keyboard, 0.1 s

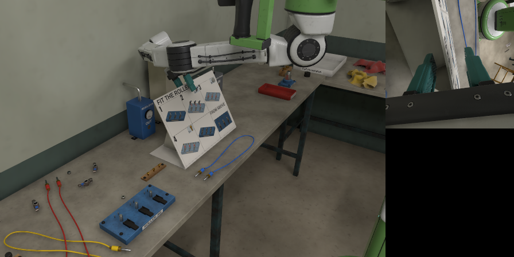R -19 557 1315, 49 86 -17, 71 -50 -50, 47. Base. Camera 798, 0 49 87, 100 0 0

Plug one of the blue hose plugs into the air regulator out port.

> x39
